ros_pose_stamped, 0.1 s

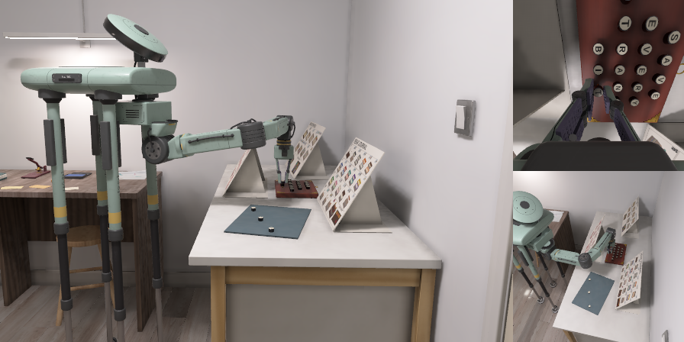R 625 367 63, 0 0 -100, 97 25 0, 16. Base. Camera 1022 -1515 462, -26 95 -19, 96 27 1
pose: {position: {x: 0.6249, y: 0.3672, z: 0.0630}, orientation: {x: 0.612, y: 0.791, z: -0.001, w: 0.000}}
gripper: {position: 0.0161}
base: {forward: 0.0000, left: 0.0000, turn_left: 0.000}

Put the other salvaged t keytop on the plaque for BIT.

pose: {position: {x: 0.6252, y: 0.3663, z: 0.0580}, orientation: {x: 0.629, y: 0.778, z: -0.001, w: 0.000}}
gripper: {position: 0.0088}
